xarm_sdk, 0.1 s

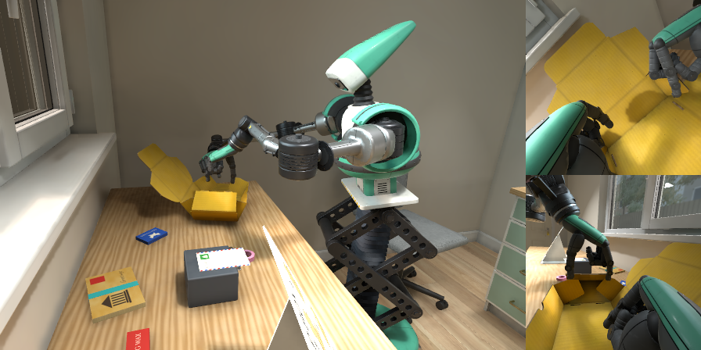R 570 -100 95, -35 62 -70, 47 77 44, 0, tips 21 44 80, 18 45 123, 6 44 74, -10 40 66, -22 39 60. L 546 30 125, -1 0 -100, -99 12 0, 49, tips 15 -3 125, 15 -91 126, 6 -43 74, -10 -40 66, -22 -39 60. Base. Camera 413 1108 495, -1 -95 -31, -100 0 5
right.set_servo_cartesian([570.1, -99.5, 95.2, 148.1, -34.1, 167.8])
right.set_gripper_position(0)
right.move_thumb(20.7, 43.7, 80.3)
right.move_index(18.0, 44.9, 123.4)
right.move_middle(6.1, 43.6, 74.1)
right.move_ring(-10.1, 40.2, 66.1)
right.move_little(-22.2, 38.9, 59.7)
left.set_servo_cartesian([546.1, 29.7, 125.4, 179.7, -0.2, -97.0])
left.set_gripper_position(437)
left.move_thumb(15.1, -2.7, 124.6)
left.move_index(15.0, -90.8, 125.6)
left.move_middle(6.3, -43.4, 74.3)
left.move_ring(-9.8, -40.3, 66.1)
left.move_little(-21.7, -39.1, 60.1)
base.move(0.0, 0.0, 0.0)

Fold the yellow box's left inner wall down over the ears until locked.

right.set_servo_cartesian([570.1, -99.4, 95.2, 148.2, -34.1, 167.7])
right.move_thumb(20.8, 43.7, 80.1)
right.move_index(17.9, 45.9, 123.5)
right.move_middle(6.0, 43.4, 74.0)
right.move_ring(-9.5, 40.6, 66.0)
right.move_little(-22.2, 39.0, 59.7)
left.set_servo_cartesian([546.4, 21.7, 75.0, 179.6, -0.2, -94.0])
left.move_index(15.1, -90.7, 126.1)
left.move_middle(6.3, -43.4, 75.1)
left.move_ring(-9.8, -40.4, 66.1)
left.move_little(-21.5, -39.1, 60.1)
base.move(-0.1, 0.0, 0.0)
